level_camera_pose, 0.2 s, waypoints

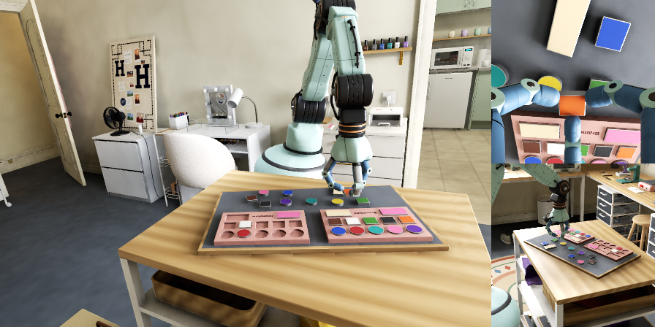R 235 338 694, 0 100 0, 87 0 -50, 29, tips 0 -24 132, 19 11 133, -19 10 132. Base. Camera 384, -3 33 94, 100 9 0
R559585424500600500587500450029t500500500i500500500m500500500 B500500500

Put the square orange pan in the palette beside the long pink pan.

R548585417500600500585500448014t500504498i495497497m503498498
